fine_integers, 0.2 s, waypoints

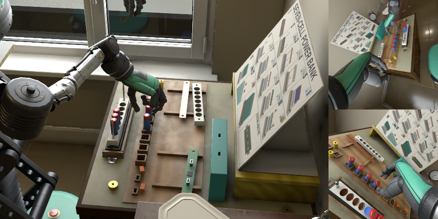R 465 29 896, 0 -1 -100, 98 20 0, 33, tips 15 23 124, 24 71 126, 7 71 125, -10 40 65, -22 39 58. L 372 360 1023, 0 0 -100, -62 78 0, 13, tips 15 -33 124, 24 -61 126, 6 -61 125, -10 -41 66, -22 -39 59. Base. Camera 626 -1024 1714, -8 79 -61, 99 11 0
46501,2861,89589,19820,24282,-125,3316,1507,2272,12420,2391,7076,12566,666,7100,12531,-1012,4008,6502,-2177,3938,5801,37225,36034,102286,10367,-29637,28,1304,1530,-3289,12380,2351,-6054,12566,589,-6131,12545,-978,-4070,6613,-2167,-3908,5915,0,0,0

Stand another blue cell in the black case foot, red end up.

46516,2871,89456,19812,24279,-121,3019,1507,2472,12420,2391,6676,12566,666,6800,12531,-1013,4013,6588,-2077,3938,6001,37245,36054,102264,10366,-29633,32,1328,1488,-3298,12361,2355,-6137,12570,591,-6125,12548,-979,-4074,6628,-2135,-3919,5877,4,0,0
